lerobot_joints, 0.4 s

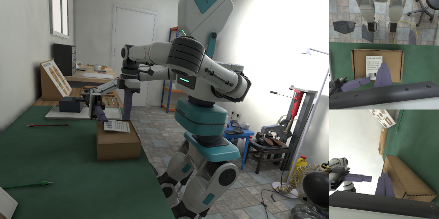R joints 77 28 -101 54 -7 77 -19, 505 -18 105, -30 93 -21, 6 -20 -98, 0. L joints 108 25 -98 102 -73 84 -94, 418 58 154, -1 -5 -100, -19 98 -4, 0. Torso joints 313. Base. Camera 538 824 422, -34 -90 -27, -94 31 12
{"right_j1.pos": 76.6, "right_j2.pos": 28.0, "right_j3.pos": -101.4, "right_j4.pos": 54.3, "right_j5.pos": -7.3, "right_j6.pos": 76.7, "right_j7.pos": -19.5, "right_grip.pos": 0, "left_j1.pos": 108.1, "left_j2.pos": 25.2, "left_j3.pos": -97.8, "left_j4.pos": 102.2, "left_j5.pos": -73.0, "left_j6.pos": 84.2, "left_j7.pos": -93.7, "left_grip.pos": 0, "t1.pos": 312.6, "forward.pos": 0.0, "left.pos": 0.0, "turn_left.pos": 0.0}

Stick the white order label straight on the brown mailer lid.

{"right_j1.pos": 75.5, "right_j2.pos": 26.8, "right_j3.pos": -101.7, "right_j4.pos": 51.8, "right_j5.pos": -7.6, "right_j6.pos": 78.0, "right_j7.pos": -20.4, "right_grip.pos": 0, "left_j1.pos": 103.8, "left_j2.pos": 14.6, "left_j3.pos": -101.3, "left_j4.pos": 97.9, "left_j5.pos": -77.6, "left_j6.pos": 80.5, "left_j7.pos": -87.7, "left_grip.pos": 0, "t1.pos": 312.6, "forward.pos": 0.0, "left.pos": 0.0, "turn_left.pos": 0.0}
